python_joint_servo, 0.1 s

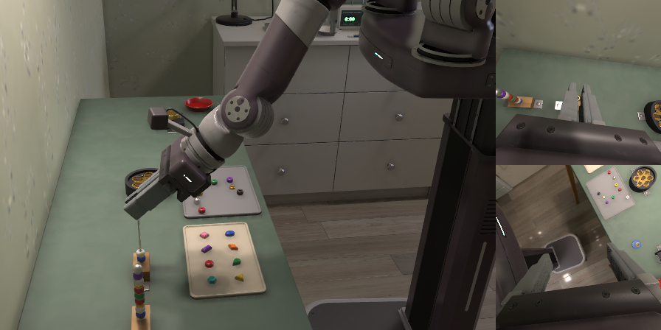R joints -13 -5 18 140 55 30 65, 280 -45 291, 6 43 -90, 98 -21 -4, 94. L joints 31 44 47 56 114 24 43, 608 423 129, 74 1 -67, 2 -100 0, 10. Torso joints 828. Base. Camera 504 1166 582, -8 -89 -46, -100 7 3
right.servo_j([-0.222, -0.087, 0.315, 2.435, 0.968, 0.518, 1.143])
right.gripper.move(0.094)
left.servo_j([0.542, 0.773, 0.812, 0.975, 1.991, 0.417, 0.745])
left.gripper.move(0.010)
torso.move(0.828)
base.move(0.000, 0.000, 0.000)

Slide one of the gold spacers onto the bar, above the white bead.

left.servo_j([0.542, 0.787, 0.815, 0.961, 1.999, 0.418, 0.738])
left.gripper.move(0.000)
